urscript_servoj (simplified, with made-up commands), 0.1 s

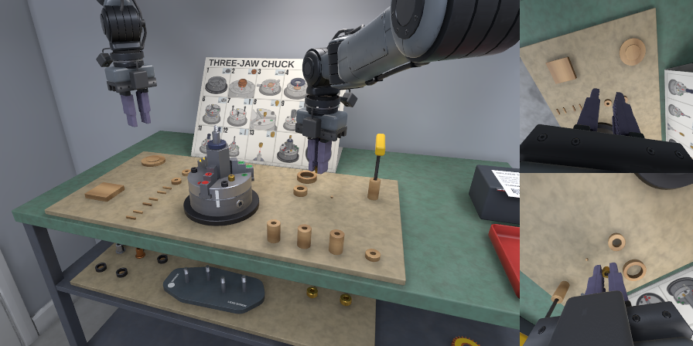R joints 0 4 -25 81 -19 -78 -115, 370 -95 78, 0 0 -100, 36 93 0, 12. L joints 66 58 -115 103 -47 -22 16, 331 330 160, 0 0 -100, 92 -40 0, 24. Torso joints 786. Base. Camera -302 -206 382, 85 31 -43, 34 -94 -2
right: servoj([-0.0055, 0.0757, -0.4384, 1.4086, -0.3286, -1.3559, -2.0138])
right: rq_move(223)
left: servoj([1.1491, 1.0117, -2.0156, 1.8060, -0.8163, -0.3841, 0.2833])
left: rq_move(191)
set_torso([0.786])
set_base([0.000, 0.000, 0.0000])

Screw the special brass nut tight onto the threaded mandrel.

right: servoj([-0.0386, 0.0674, -0.4868, 1.5388, -0.4147, -1.4598, -2.0568])
right: rq_move(255)
